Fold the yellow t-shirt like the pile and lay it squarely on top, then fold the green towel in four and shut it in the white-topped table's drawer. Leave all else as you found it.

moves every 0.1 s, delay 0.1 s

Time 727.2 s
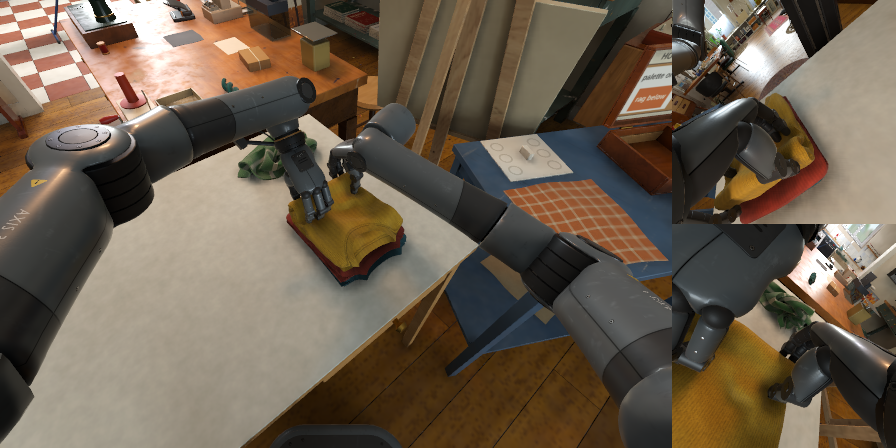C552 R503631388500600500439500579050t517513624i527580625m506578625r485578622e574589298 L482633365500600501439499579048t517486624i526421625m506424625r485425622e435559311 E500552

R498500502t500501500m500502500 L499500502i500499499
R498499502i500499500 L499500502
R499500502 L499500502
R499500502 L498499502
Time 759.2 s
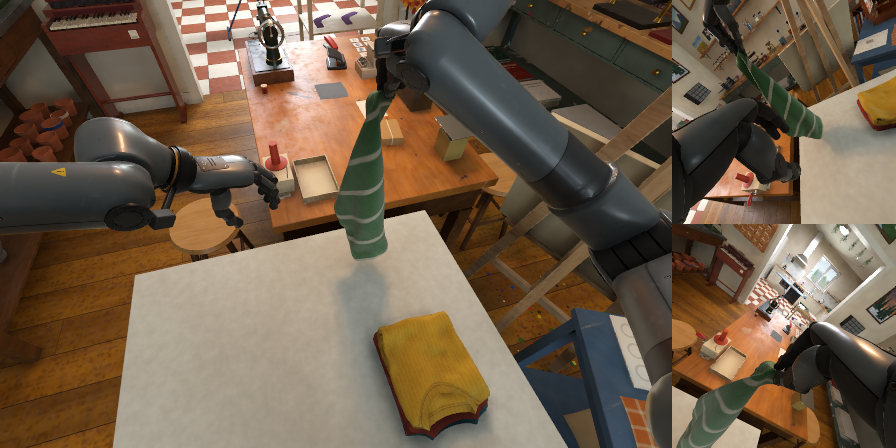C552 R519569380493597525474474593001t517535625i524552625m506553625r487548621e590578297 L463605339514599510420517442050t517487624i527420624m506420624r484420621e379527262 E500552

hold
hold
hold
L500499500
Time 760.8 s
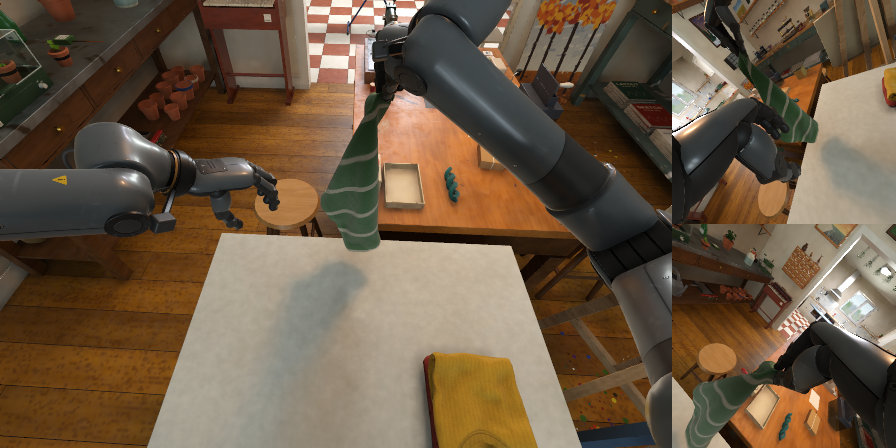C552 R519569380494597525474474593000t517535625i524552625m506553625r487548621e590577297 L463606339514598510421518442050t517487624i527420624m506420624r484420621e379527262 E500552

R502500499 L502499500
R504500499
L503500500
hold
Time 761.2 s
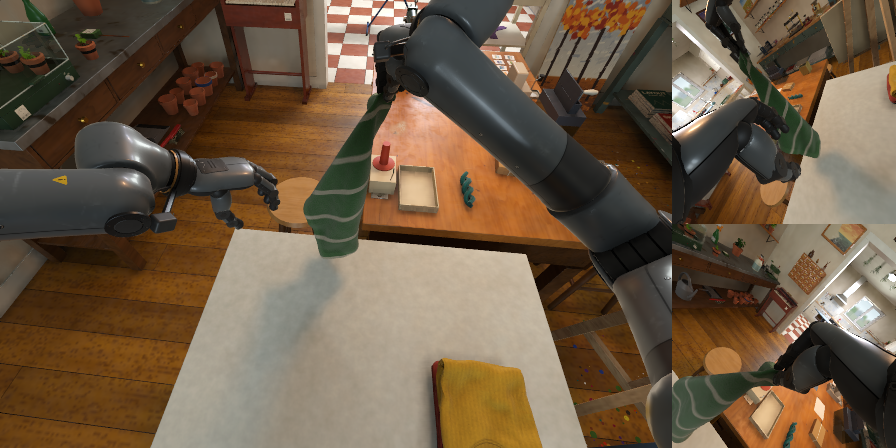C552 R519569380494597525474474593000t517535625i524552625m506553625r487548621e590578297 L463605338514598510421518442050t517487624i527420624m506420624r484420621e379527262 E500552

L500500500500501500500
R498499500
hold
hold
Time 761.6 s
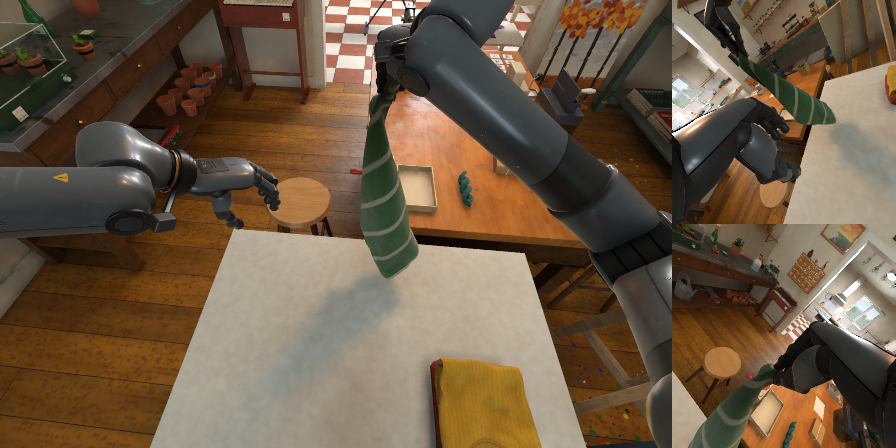C552 R519569380494597525474474593000t517535625i524552625m506553625r487548621e590578297 L464606339514598510420518443050t517487624i527420624m506420624r484420621e379527262 E500552

L501499500
hold
L500500500
hold
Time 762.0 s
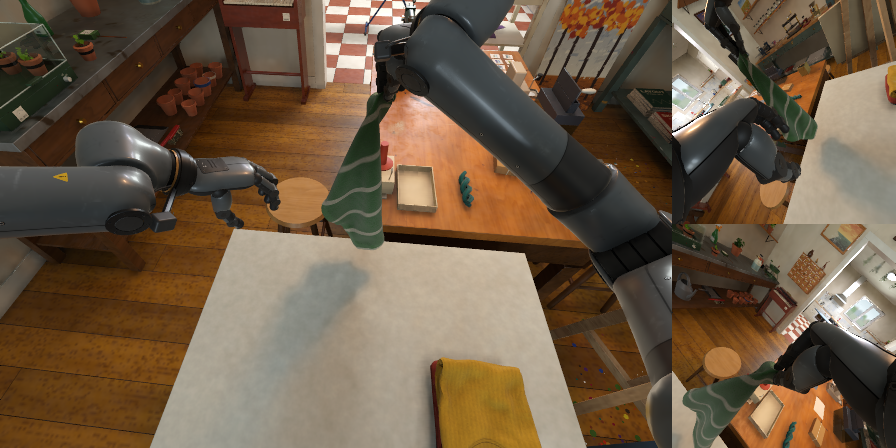C552 R519569380493597525474474593000t517535625i524552625m506553625r487548621e590578297 L463605339514598510420517443050t517487624i527420624m506420624r484420621e379527262 E500552

hold
hold
hold
hold
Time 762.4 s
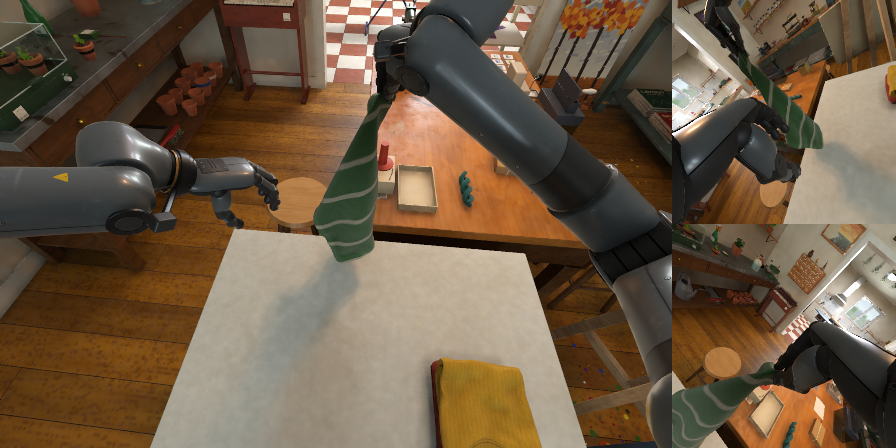C552 R519569380494597525474474593000t517535625i524552625m506553625r487548621e590578297 L463606339514598510420518442050t517487624i527420624m506420624r484420621e379527262 E500552

hold
hold
hold
hold
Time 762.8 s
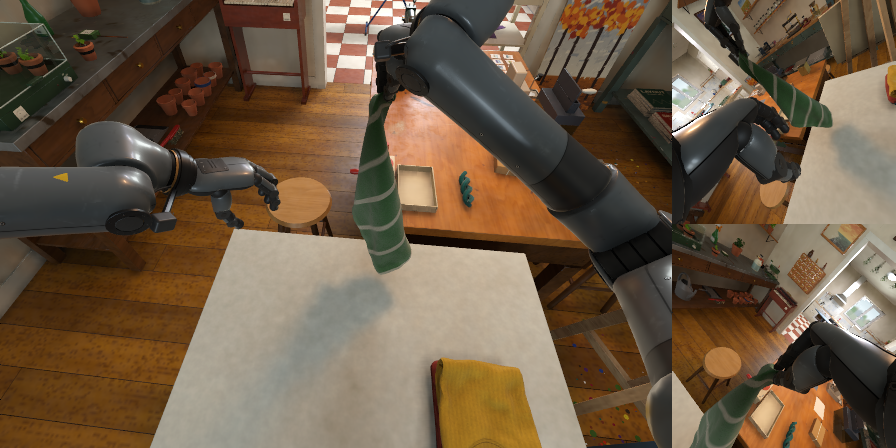C552 R519569380493597525474474593000t517535625i524552625m506553625r487548621e590578297 L463606339514598510420518442050t517487624i527420624m506420624r484420621e379527262 E500552

hold
hold
hold
Le498507499
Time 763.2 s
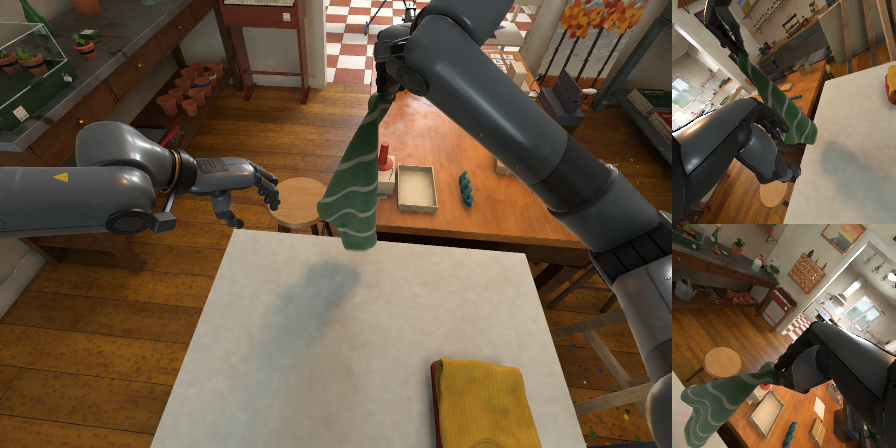C552 R519569380493597525474474593000t517535625i524552625m506553625r487548621e590578297 L463606339514598510420518442050t517487624i527420624m506420624r484420621e379527262 E500552

Le495513497
Le495513496
L500500499e496513497
Le496513497
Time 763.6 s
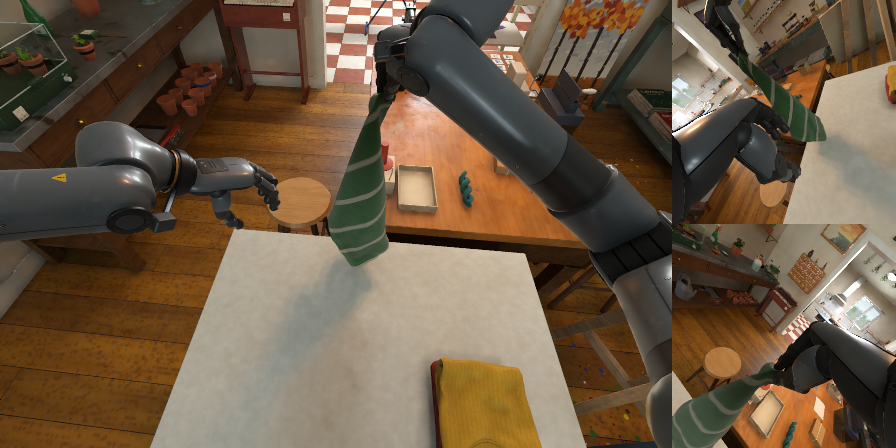C552 R519569380494597525474474593000t517535625i524552625m506553625r487548621e590578297 L464605339514598510420518442050t517487624i527420624m506420624r484420621e377532261 E500552

Le496513497
Le497515498
Le496514496
Le497514497
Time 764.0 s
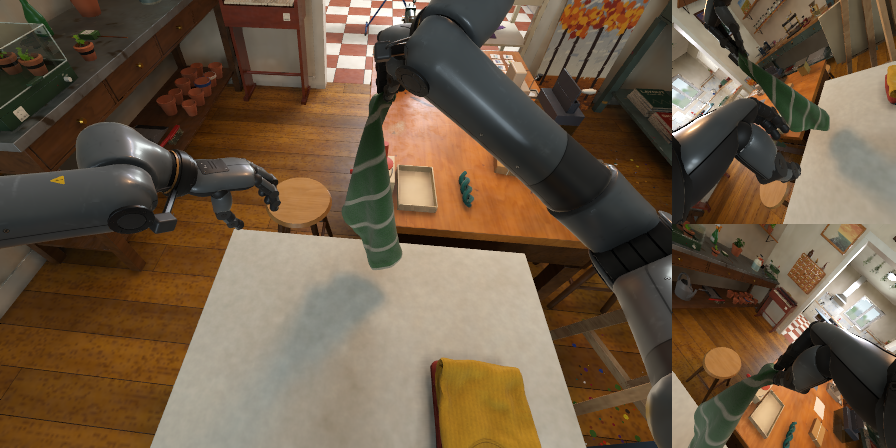C552 R519569380493597525474474593000t517535625i524552625m506553625r487548621e590578297 L463606338514598510420517442050t517487624i527420624m506420624r484420621e376538260 E500552

Le497515497
Le497517497
Le497521496
Le498521497
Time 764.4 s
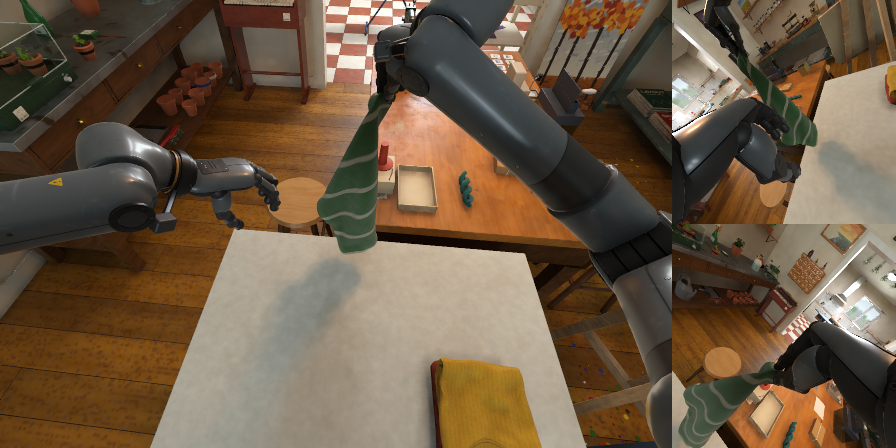C552 R519569380493597525474474593000t517535625i524552625m506553625r487548621e590578297 L464606339514598510420518442050t517487624i527420624m506420624r484420621e375543259 E500552

Le498524497
Le499528495
Le501534496
Le503536496
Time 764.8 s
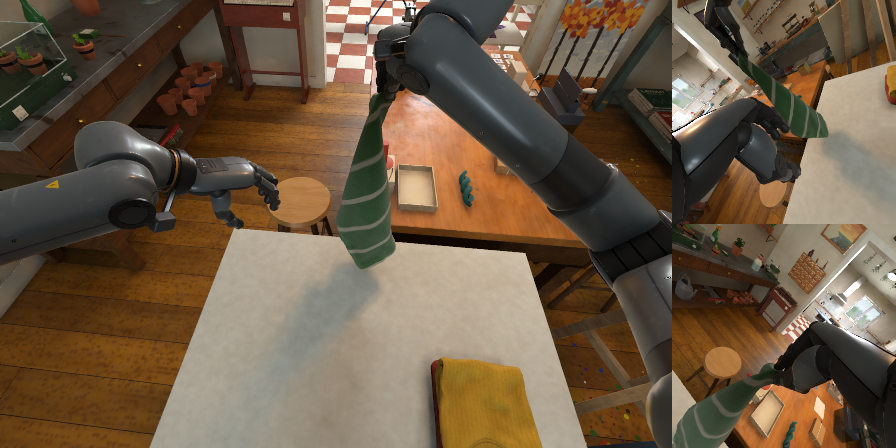C552 R519569380493597525474474593000t517535625i524552625m506553625r487548621e590578297 L463605338514598510420518442050t517487624i527420624m506420624r484420621e374554257 E500552

Le506541496
Le509543496
Le513546496
Le518548497
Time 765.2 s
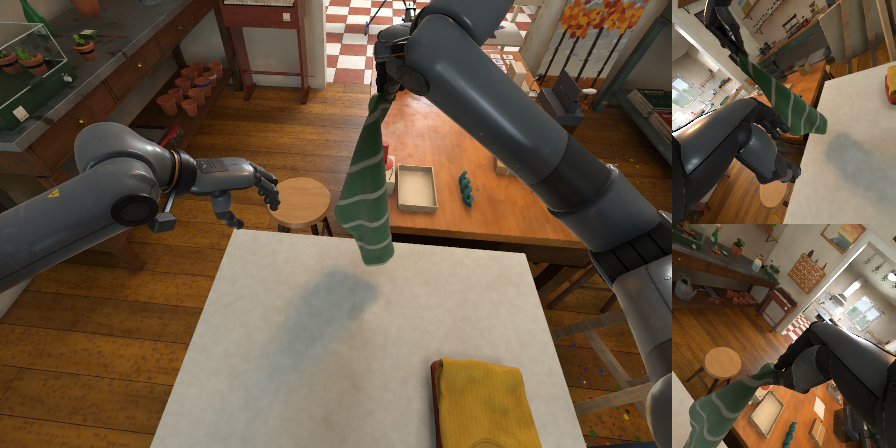C552 R519569380493597525474474593000t517535625i524552625m506553625r487548621e590578297 L463605339515598510420518442050t517487624i527420624m506420624r484420621e376571255 E500552

Le516536498
hold
hold
hold
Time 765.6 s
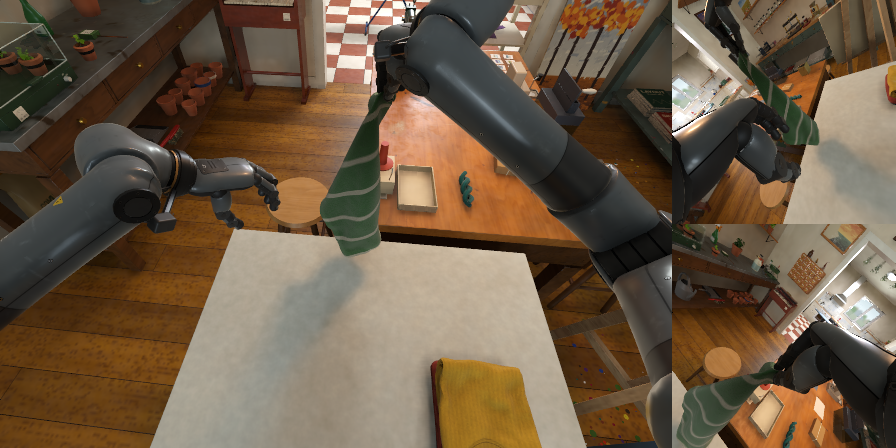C552 R519569380493597525474474593000t517535625i524552625m506553625r487548621e590578297 L463606339514598510420518442050t517487624i527420624m506420624r484420621e382585254 E500552

R500500499500499500500 L500500499t500502500i500498500m500497500r500497500
R500500498500497500500 L500501499500501500500t500508500i501492500m500492500r499492500
R501499497500495500500 L499501500t500513500i501487500m500487500r499487500
R501499496500494499500 L499502501500502499500t500512500m500489500r499489500
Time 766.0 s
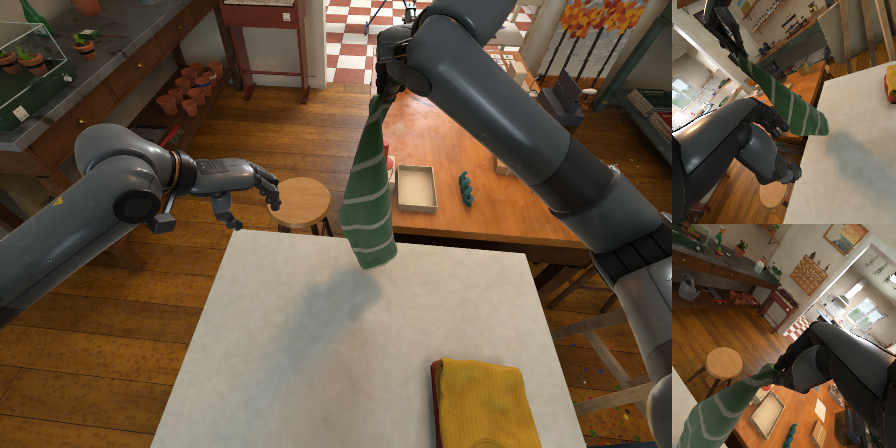C552 R519569380493597525470474592000t517535625i524552625m506553625r487548621e591578296 L463606339514598510420518443064t517493624i527412625m506412625r484413621e382585254 E500552

R501499495499491499500 L499502501501502498500
R501499494499488499500 L498503500501502498500
R501500492499486499500 L497504500501503498500
R501500491499484499500 L496505500501504498500
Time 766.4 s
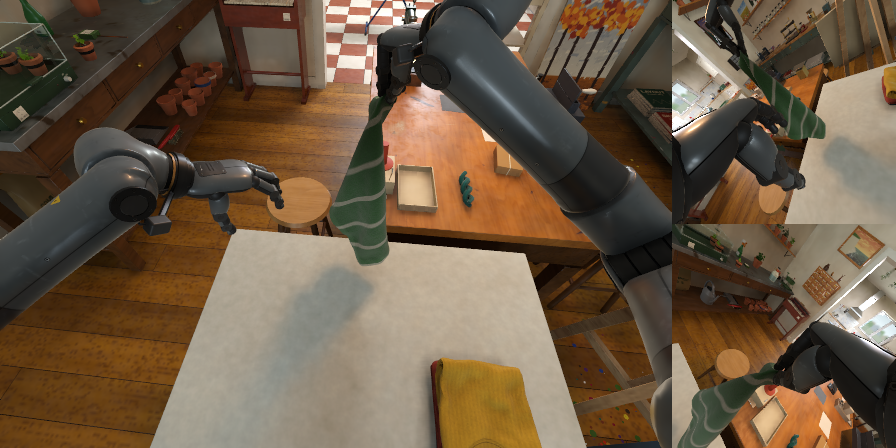C552 R520569377491597522455476586000t517535625i524552625m506553625r487548621e594578294 L462607339518598511418521446078t517501624i528407624m506406625r483406621e382586252 E500552

R501499491499483499500 L497505501501504497500
R501499491499483499500 L497505501501504497500
R501500491498482498500 L497505501501504498500
R502500491498482498500 L496505501501504498500
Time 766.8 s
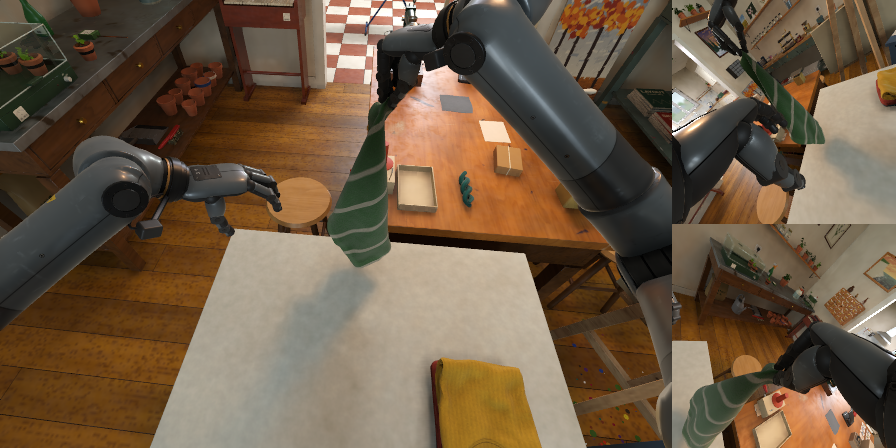C552 R520569373488598518434479572000t517535625i524552625m506552625r487548621e596577293 L461609339522597511416525452078t517501624i528407624m506406625r483406621e382587251 E500552

R502499491499483499500 L496505501501504497500
R501499490499483499500 L497505500501504497500
R501499490498482498500 L497505500501504498500
R501499491498482498500 L496505501501504498500
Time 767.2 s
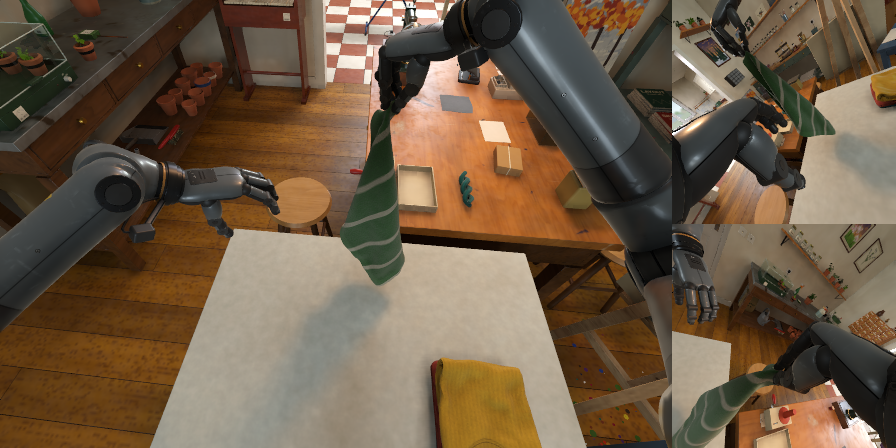C552 R521569369487598514417482553000t517535625i524552625m506552625r487548621e597575293 L460612340526596511414529457078t517501624i528407624m506406625r483406621e382588250 E500552

R501500491499482499500 L496505501501504498500
R501500491499483499500 L496505501501504497500
R501499490498483498500 L497505501501504497500
R501499491498482498500 L497505501502504498500
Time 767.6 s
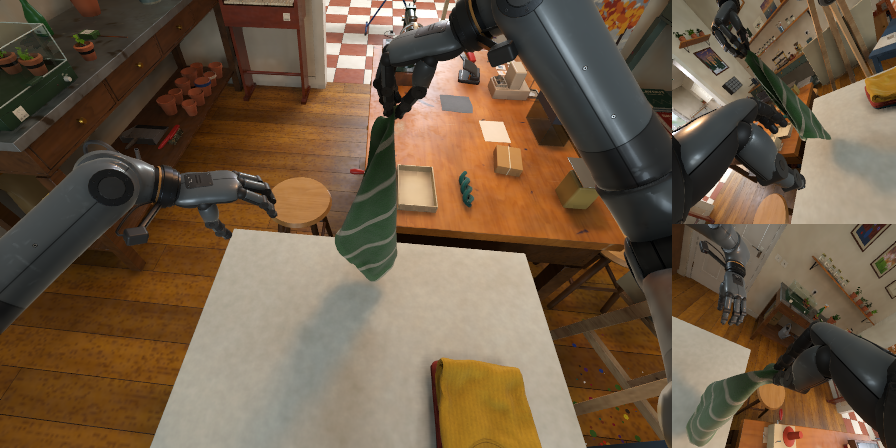C552 R521569365487599508406485530000t517535625i524552625m506552624r487548621e596574295 L458614340531594511413533463078t517501624i528407624m506406625r483406621e383590249 E500552

R501499491499482499500 L497505501502504498500
R501499491499483499500 L496505501501504497500
R501500490498483498500 L496505501501504497500
R501500491498483498500 L497505501501504498500
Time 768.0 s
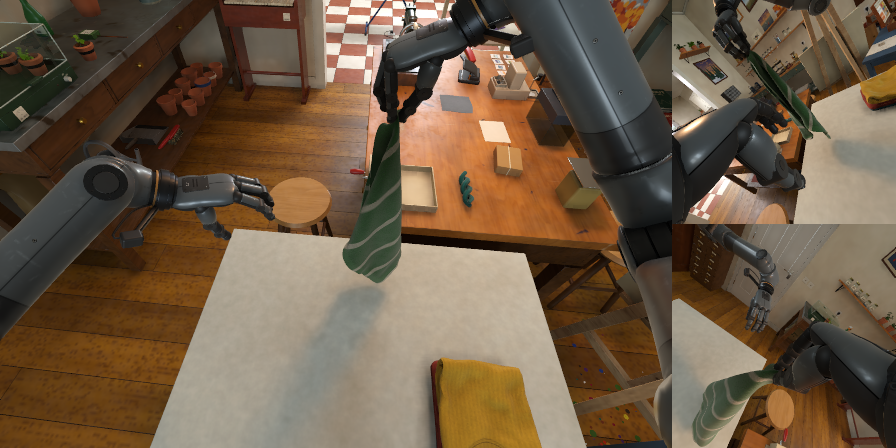C552 R522569361487599504401487504000t517535625i524552625m506552624r487548621e593572297 L457616341535593511412537469078t517501624i528407624m506406625r483406621e385592249 E500552

R501500491499483498500 L497505500501504498500
R501499491499483498500 L497505500501504498500
R501499492499485498500 L497504501501503498500
R500499493499487499500 L497503501500503498500
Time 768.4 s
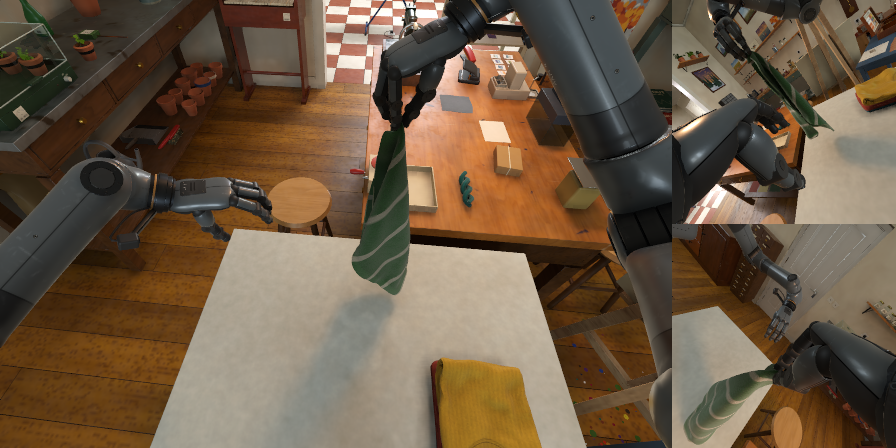C552 R522569357490600500402490480000t517535625i524552625m506552624r487548621e590570300 L456618341539592511412540475078t517501624i528407624m506406625r483406621e386593250 E500552

R500500495499490499500e497493504 L498503501500503499500
R501500496499492499500e501491502 L499502500501502499500
R501499497499495499500e502492501 L499502500
R500499498499497500500e503493500
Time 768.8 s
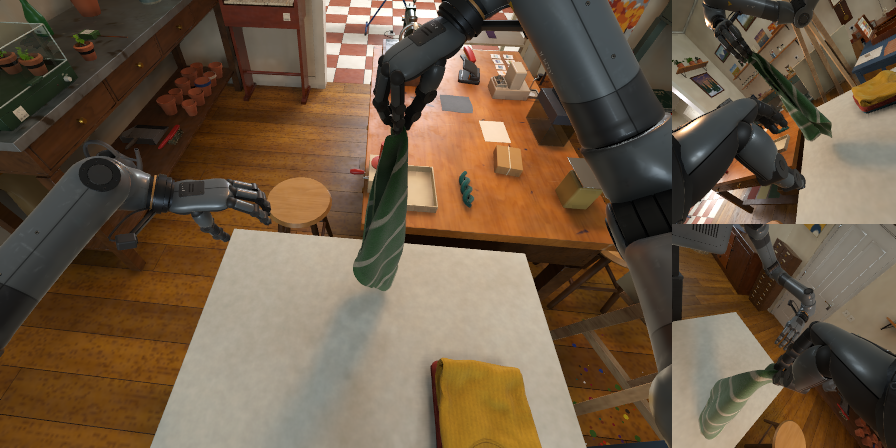C552 R522569355492600497405491469000t517535625i524552625m506551624r487548621e590567301 L455619341540591510412542478078t517501624i528407624m506406625r483406621e387594250 E500552

hold
hold
hold
hold
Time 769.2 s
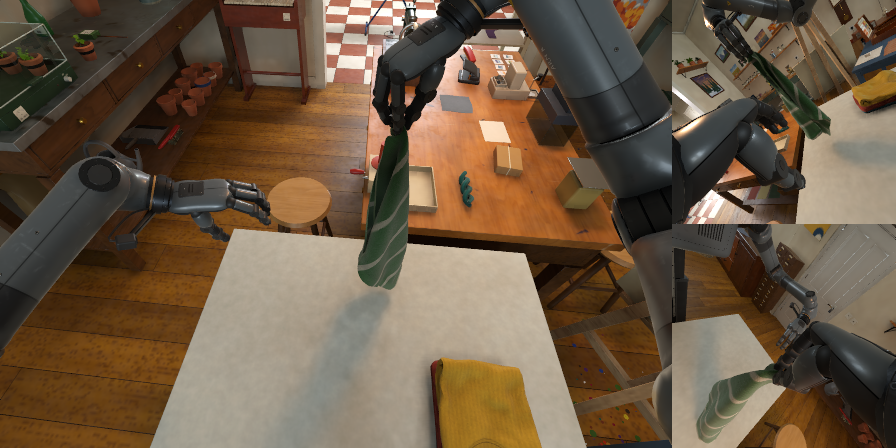C552 R522569355492600497406491468000t517535625i524552625m506551624r487548621e590565301 L455619341540591510412542478078t517501624i528407624m506406625r483406621e387594250 E500552

hold
R501500499
hold
hold
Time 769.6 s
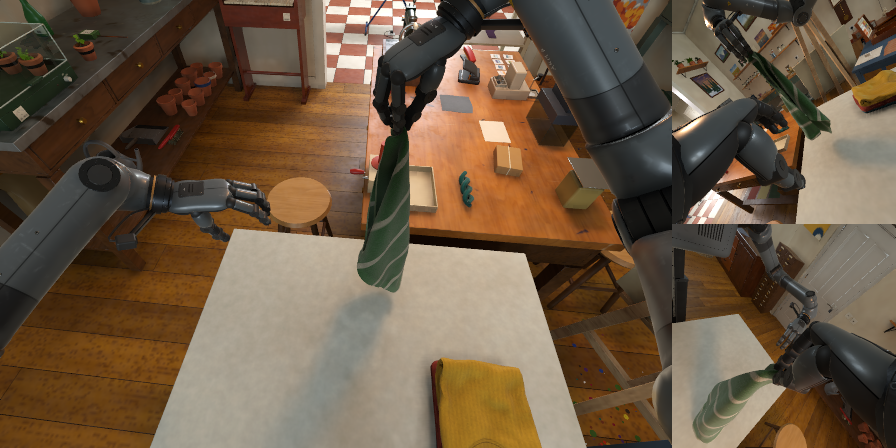C552 R522569355492600497406491468000t517535625i524552625m506551624r487548621e590566301 L455619341540591510412542478078t517501624i528407624m506406625r483406621e387594250 E500552

hold
hold
hold
hold
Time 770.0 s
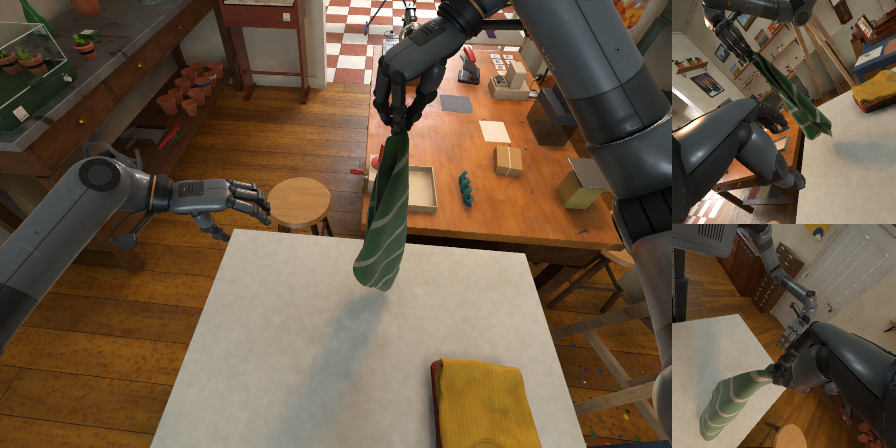C552 R522569355492600497406491468000t517535625i524552625m506551624r487548621e591566301 L455619341540591510412542478078t517501624i528407624m506406625r483406621e387594250 E500552

hold
hold
hold
hold
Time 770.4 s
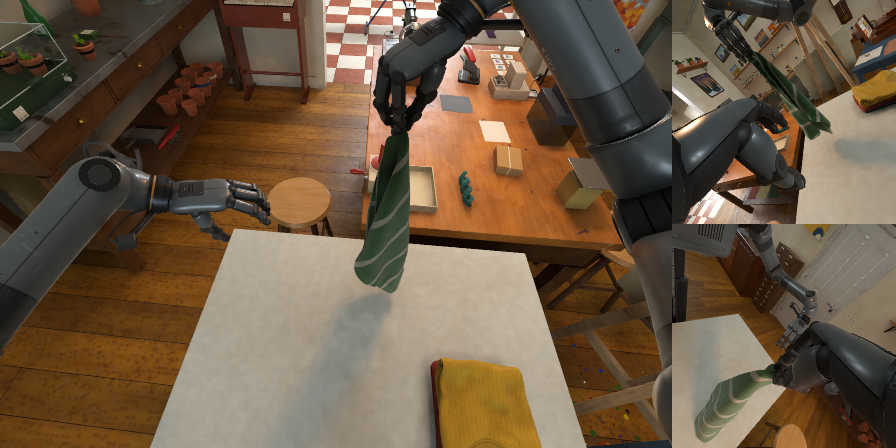C552 R522569355492600497406491468000t517535625i524552625m506551624r487548621e590566301 L455619341540591510412542478078t517501624i528407624m506406625r483406621e387594250 E500552

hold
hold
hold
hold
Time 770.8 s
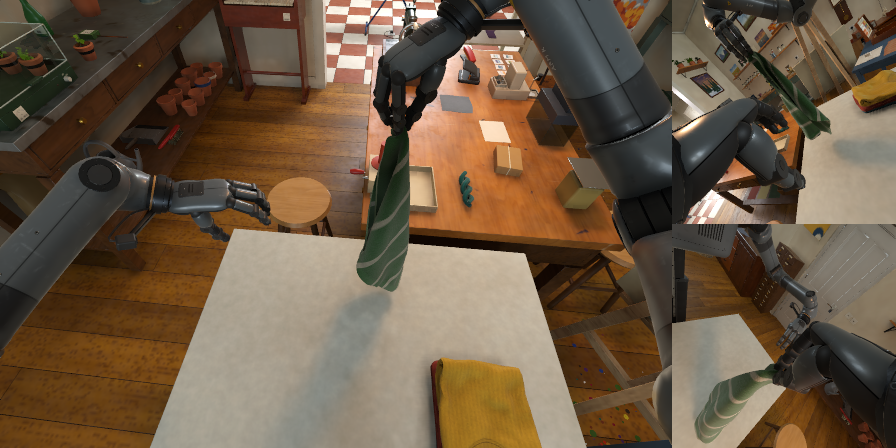C552 R522569355492600497406491468000t517535625i524552625m506551624r487548621e590566301 L455619341540591510412542478078t517501624i528407624m506406625r483406621e387594250 E500552

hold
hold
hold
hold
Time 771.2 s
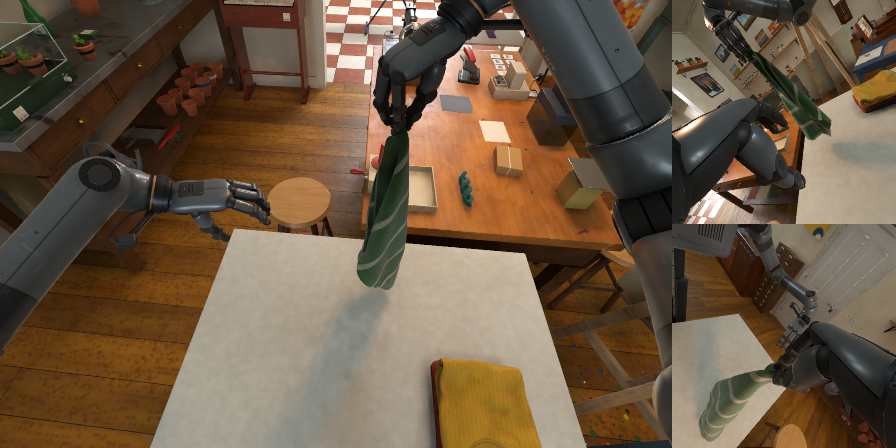C552 R522569355492600497406491468000t517535625i524552625m506551624r487548621e590566301 L455619341540591510412542478078t517501624i528407624m506406625r483406621e387594250 E500552

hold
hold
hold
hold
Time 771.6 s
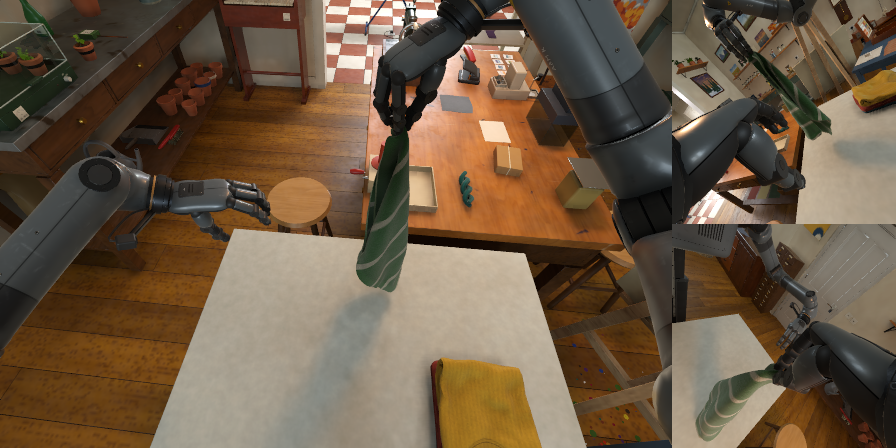C552 R522569355492600497406491468000t517535625i524552625m506551624r487548621e590566301 L455619341540591510412542478078t517501624i528407624m506406625r483406621e387594250 E500552

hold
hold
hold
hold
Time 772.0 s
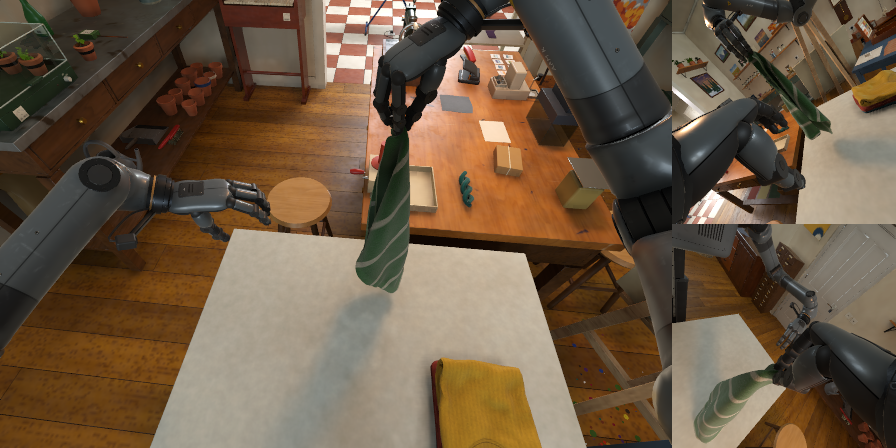C552 R522569355492600497406491468000t517535625i524552625m506551624r487548621e590566301 L455619341540591510412542478078t517501624i528407624m506406625r483406621e387594250 E500552

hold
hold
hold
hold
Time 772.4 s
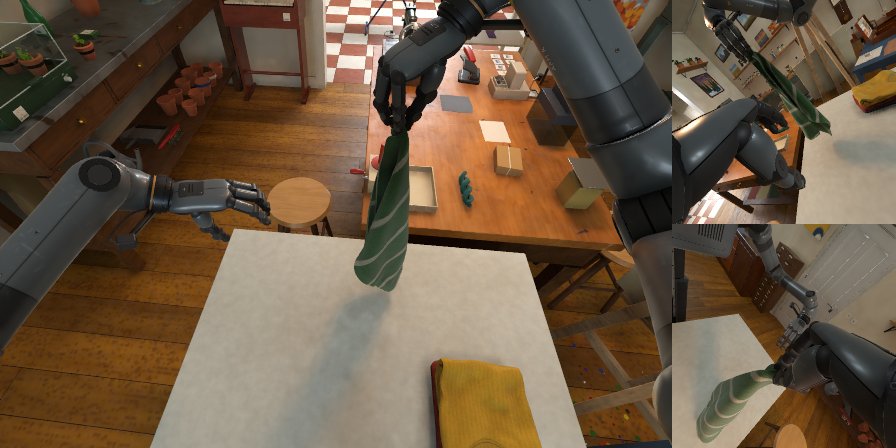C552 R522569355492600497406491468000t517535625i524552625m506551624r487548621e590566301 L455619341540591510412542478078t517501624i528407624m506406625r483406621e387594250 E500552

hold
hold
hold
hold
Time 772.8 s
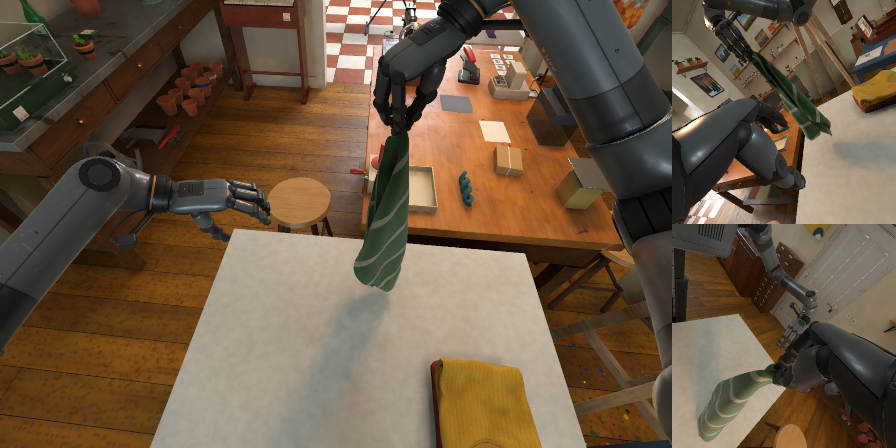C552 R522569355492600497406491468000t517535625i524552625m506551624r487548621e590566301 L455619341540591510412542478078t517501624i528407624m506406625r483406621e387594250 E500552

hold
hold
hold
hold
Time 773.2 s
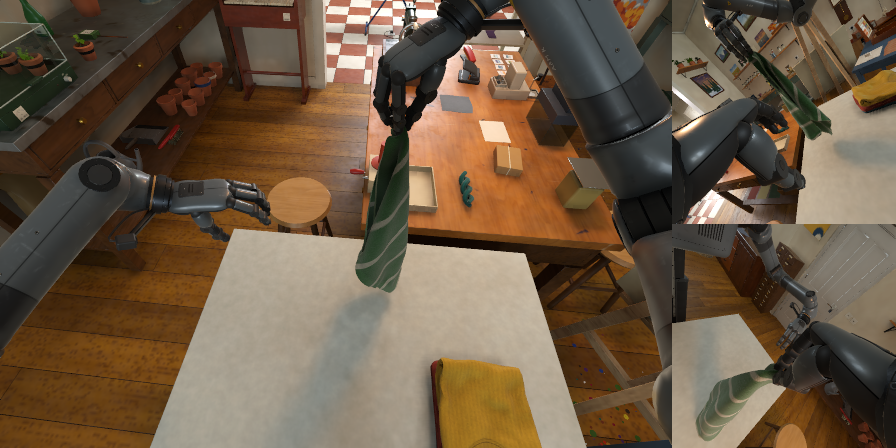C552 R522569355492600497406491468000t517535625i524552625m506551624r487548621e590566301 L455619341540591510412542478078t517501624i528407624m506406625r483406621e387594250 E500552

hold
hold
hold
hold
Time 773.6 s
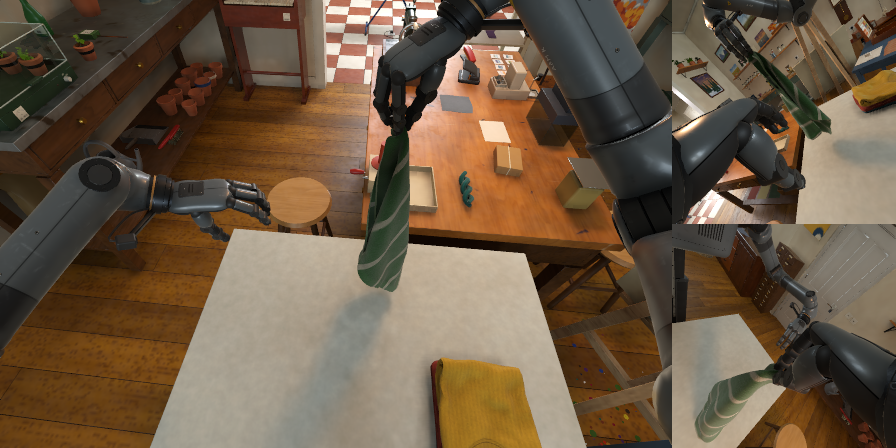C552 R522569355492600497406491468000t517535625i524552625m506551624r487548621e590566301 L455619341540591510412542478078t517501624i528407624m506406625r483406621e387594250 E500552

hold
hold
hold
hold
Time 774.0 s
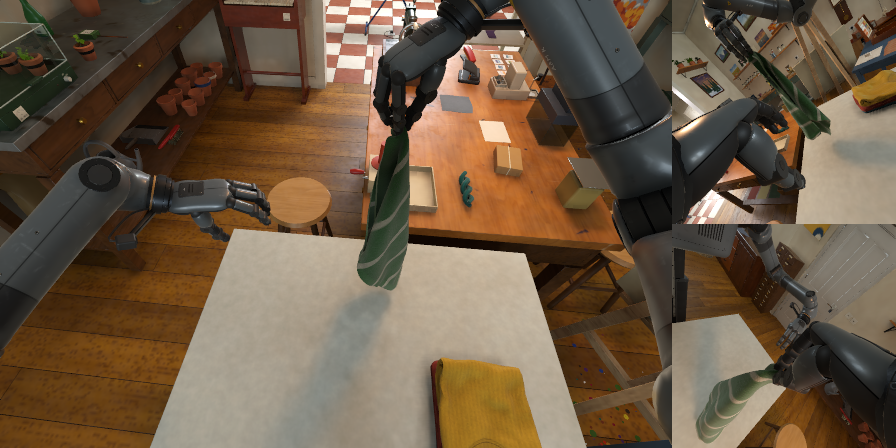C552 R522569355492600497406491468000t517535625i524552625m506551624r487548621e590566301 L455619341540591510412542478078t517501624i528407624m506406625r483406621e387594250 E500552

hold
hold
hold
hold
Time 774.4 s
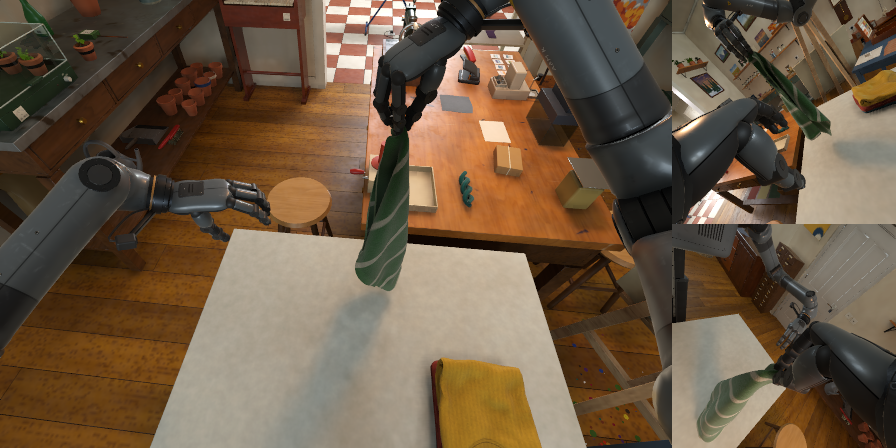C552 R522569355492600497406491468000t517535625i524552625m506551624r487548621e590566301 L455619341540591510412542478078t517501624i528407624m506406625r483406621e387594250 E500552

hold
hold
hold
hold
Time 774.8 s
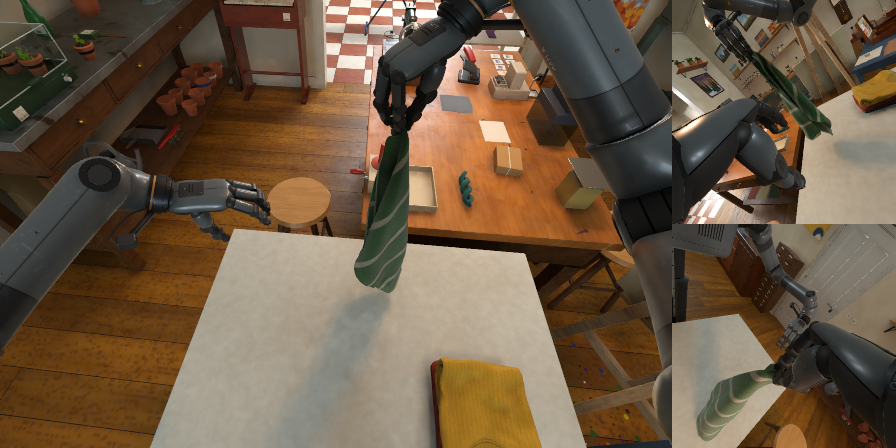C552 R522569355492600497406491468000t517535625i524552625m506551624r487548621e590566301 L455619341540591510412542478078t517501624i528407624m506406625r483406621e387594250 E500552

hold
L500501500499500499500t500495500i499507500m500506500r500505500
R500499500500501500500 L500502501498500499500t500489500i499512500m500511500r501510500
R500499500500502500500 L500503502497499498500t500488500i499506500m500512500r501511500
R500498500501502500500 L500504503496498497500t500496500i499506500m500505500r500504500
R500498500501503500500 L500506504495497496500t500497500m500503500r500504500
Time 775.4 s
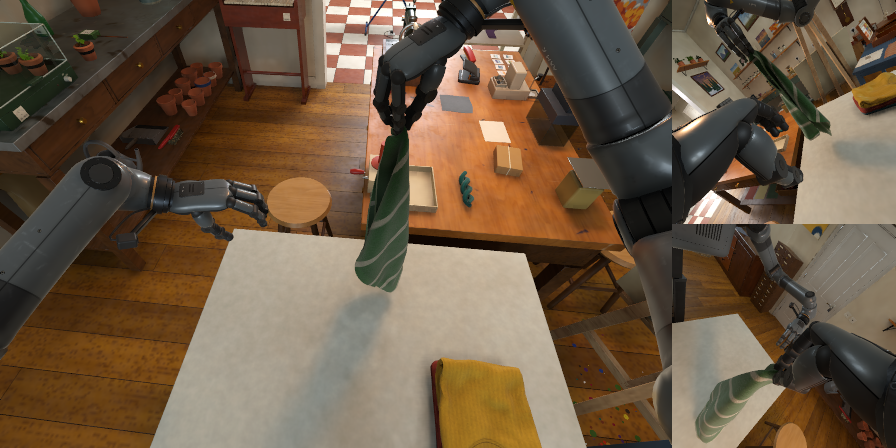C552 R522569355491600497405491469000t517535625i524552625m506551624r487548621e591566301 L455620342542590508413543476058t517491624i527416625m506417625r484416621e387595251 E500552

R500497499500505501500 L500508506493496495500t500499500i500502500m500501500
R500497499500506501500 L501510507492495494500t500494500i500503500m500502500
R500497500500507501500 L502511508490494493500t500498500i500501500m500501500
R500497500500508501500 L502513508489494492500t500495500i500504500m500502500
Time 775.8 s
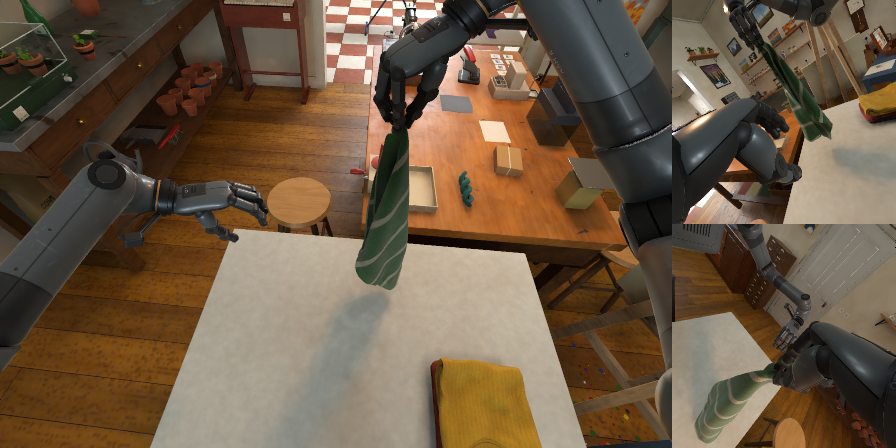C552 R522568355490600498404490475000t517535625i524552625m506551624r487548621e592566300 L456623344548588502417546467054t517489624i527419625m506418625r484419621e389597252 E500552

R500496499500509501500 L502514509489494492500t500501500i500499500m500501500
R500495499500509501500 L503513509488494492500t500501500i500499500m500499500
R500495499500509501500 L503513508488493492500m500499500
R500495500501509501500 L503513507488493492500
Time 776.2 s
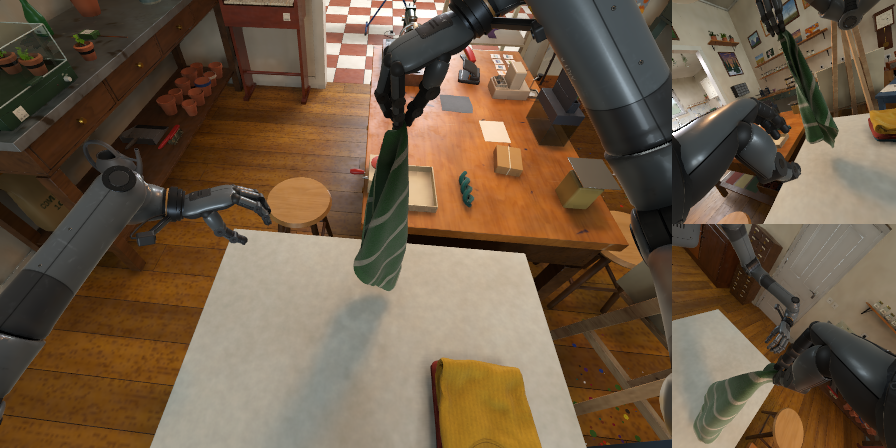C552 R522566355489599499401489488000t517535625i524552625m506552624r487548621e595567298 L457629348559581492427548452051t517487624i527420625m506420625r484419621e393600255 E500552

R501496500501510501500 L503513507489494492500
R500496499500510501500 L503512507489494492500
R500496499500510501500 L504512507488493492500
R500495500500510501500 L504512506488493492500
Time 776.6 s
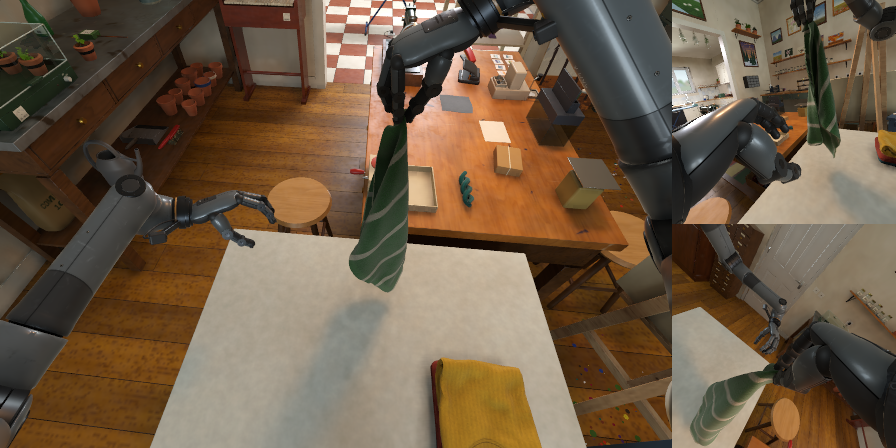C552 R522565355487599502401487502000t517535625i524552625m506552624r487548621e598567295 L459634350569570485438547437052t517488624i527419625m506419625r484419621e397603258 E500552

R500495500501509502500 L504512505488494491500
R500495499501509502500 L504512505489494492500
R500495499500510501500 L505512506489493492500
R500495500500510501500 L506511505488493492500
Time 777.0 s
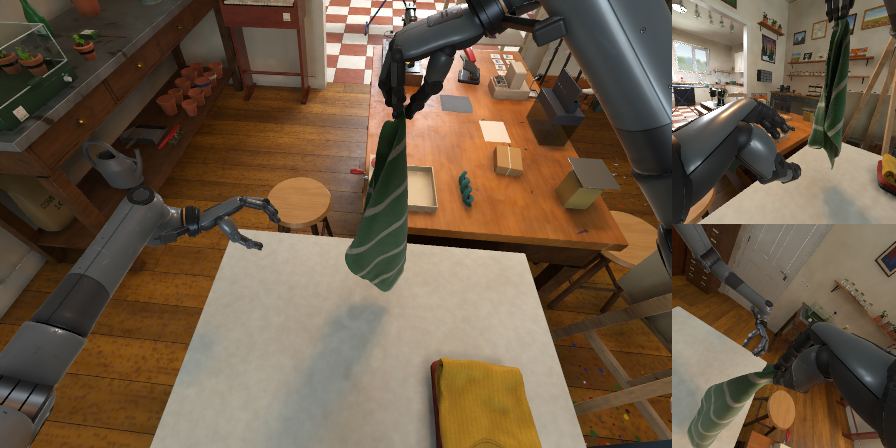C552 R522563355485599504403485516000t516535625i524552625m506552624r487548621e601568293 L461639353579558480450541424052t517488624i527419625m506419625r484419621e402606259 E500552

R500496500500509501500 L506511504488494492500
R500496499500509501500 L507511504488494492500
R500496499501510501500 L509511504488493492500
R500495499501510501500 L510510503489493492500
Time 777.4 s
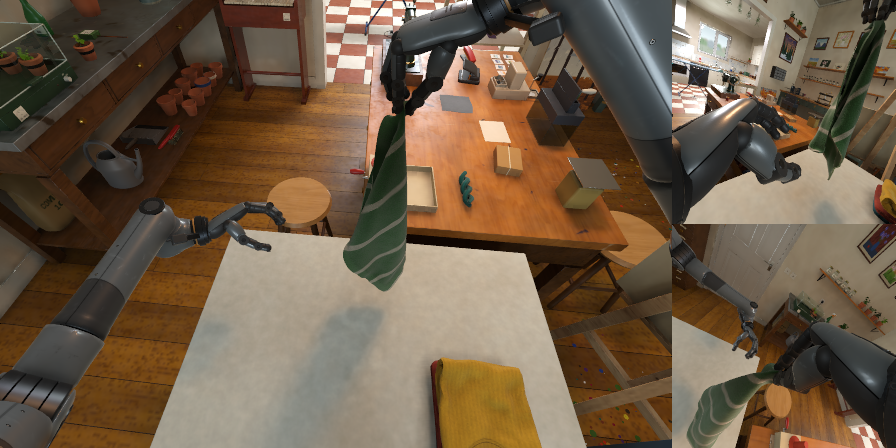C552 R522561355484599506406483530000t516536625i524552625m506552624r487548621e603568291 L464643355587544479463532413052t517488624i527419625m506419625r484419621e406609260 E500552

R500495499500510501500 L511510502489494492500e507504500
R500495500500509501500 L511510503488494492500
R500496500501509501500 L511510503488493492500
R500496500501508501500 L512510502489493492500
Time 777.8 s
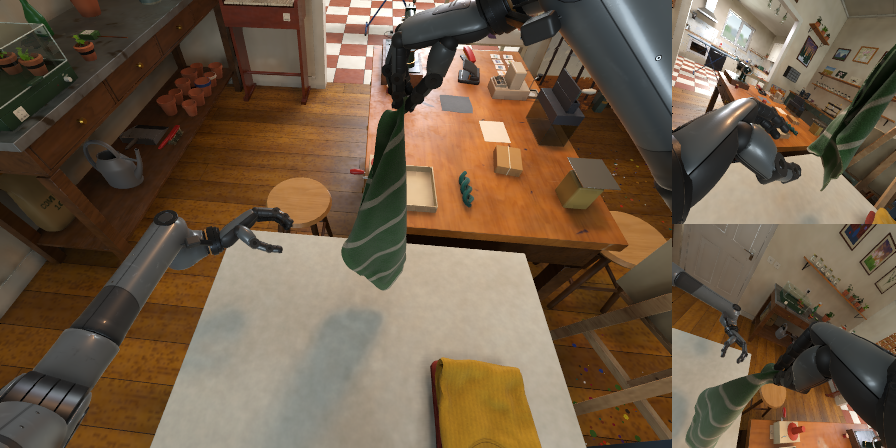C552 R522559355484598510412481544000t516536625i524552625m506552625r487548621e605567289 L469648357595527481476518405052t517488624i527419625m506419625r484419621e410612260 E500552

R500496499500507501500 L513508501490494492500
R500497499500507501500 L511507500491495493500
R500498499500506501500 L509506500492496495500
R500498500500504500500 L507505500494497496500
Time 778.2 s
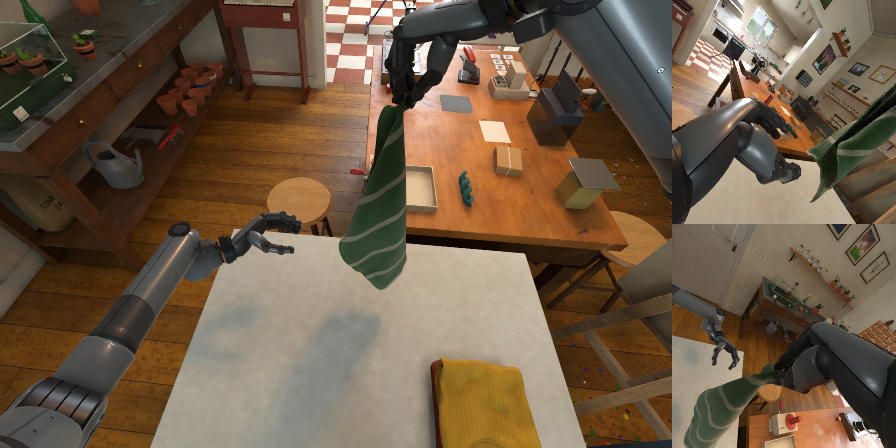C552 R522557355483598512418480554000t516536625i524552625m506552625r487548621e607567288 L474651357598514486485506401052t517488624i527419625m506419625r484419621e414614258 E500552

R500498500500502500500 L505503501496497497500
R500499500500502500500 L503502501497498498500
R500499500 L502501500498499499500
hold
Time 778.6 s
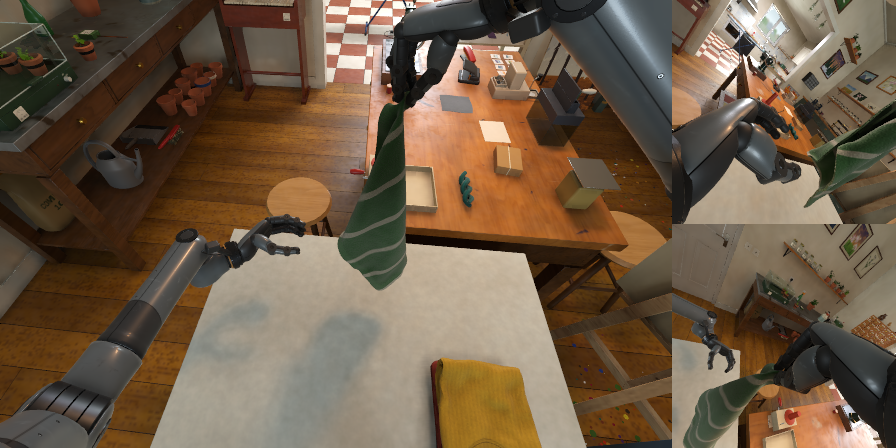C552 R522557355484598512420479557000t516536625i524552625m506552625r487548621e607567288 L476652358599509489489501401052t517488624i527419625m506419625r484419621e415615258 E500552

hold
L500499500
hold
L500500500
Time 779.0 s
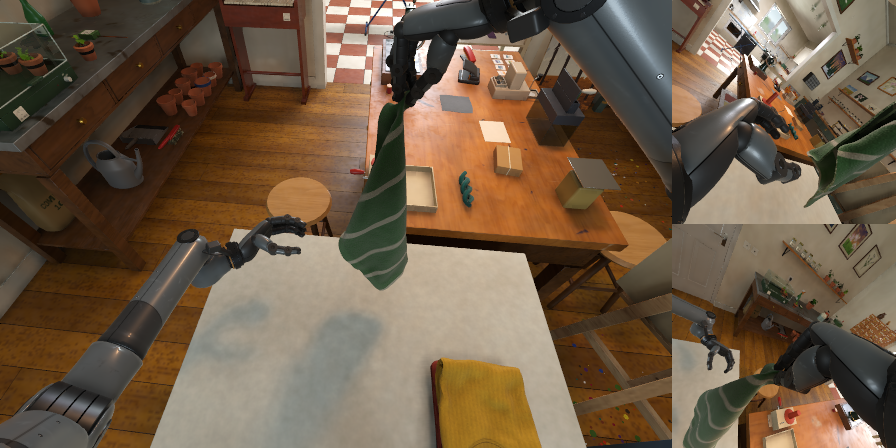C552 R522557355484598512420480557000t516536625i524552625m506552625r487548621e607566288 L477652358599509489489500401052t517488624i527419625m506419625r484419621e415615258 E500552

hold
hold
hold
hold
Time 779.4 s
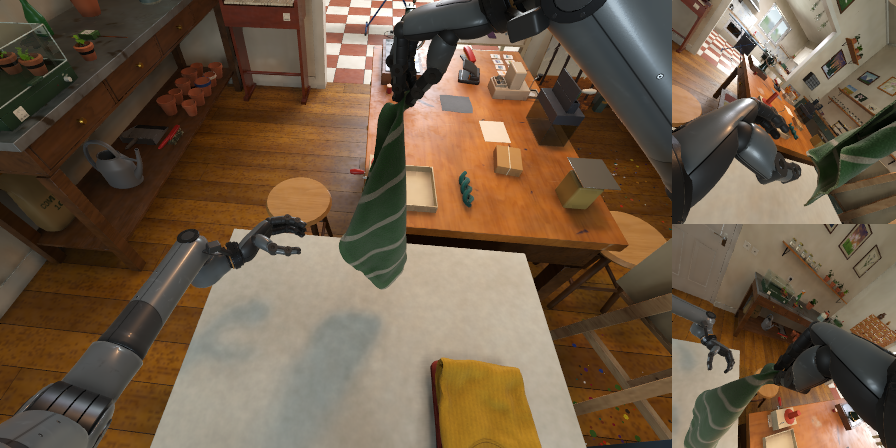C552 R522557355484598512420480557000t516536625i524552625m506552625r487548621e607566288 L476652358599509489489500401052t517488624i527419625m506419625r484419621e415615258 E500552

hold
hold
hold
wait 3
L502500500t500505500i500495500m500495500r500495500
